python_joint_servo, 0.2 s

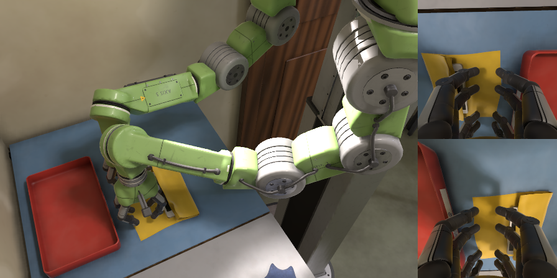R joints -21 -11 64 50 134 128 -32, 481 -45 41, 0 0 -100, -99 -13 0, 28, tips 18 -22 147, 18 22 146, -18 23 146, -18 -22 146. L joints -19 -12 55 65 128 137 -26, 467 68 40, 0 0 -100, 99 13 0, 28, tips 18 22 147, 18 -22 147, -18 -22 146, -18 22 146. Torso joints 813. Base. Camera 443 539 820, -19 -63 -75, -96 28 1
right.servo_j([-0.364, -0.199, 1.118, 0.871, 2.338, 2.242, -0.566])
right.gripper.move(0.028)
right.move_thumb(0.018, -0.022, 0.147)
right.move_index(0.018, 0.022, 0.146)
right.move_middle(-0.018, 0.023, 0.146)
right.move_ring(-0.018, -0.022, 0.146)
left.servo_j([-0.325, -0.211, 0.956, 1.126, 2.242, 2.386, -0.449])
left.gripper.move(0.028)
left.move_thumb(0.018, 0.022, 0.147)
left.move_index(0.018, -0.022, 0.147)
left.move_middle(-0.018, -0.022, 0.146)
left.move_ring(-0.018, 0.022, 0.146)
torso.move(0.813)
base.move(0.000, 0.000, 0.000)

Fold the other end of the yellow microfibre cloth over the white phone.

right.servo_j([-0.368, -0.190, 1.077, 0.879, 2.363, 2.200, -0.536])
right.move_thumb(0.018, -0.023, 0.147)
right.move_middle(-0.018, 0.022, 0.146)
left.servo_j([-0.323, -0.209, 0.918, 1.140, 2.272, 2.343, -0.420])
left.move_thumb(0.018, 0.021, 0.147)
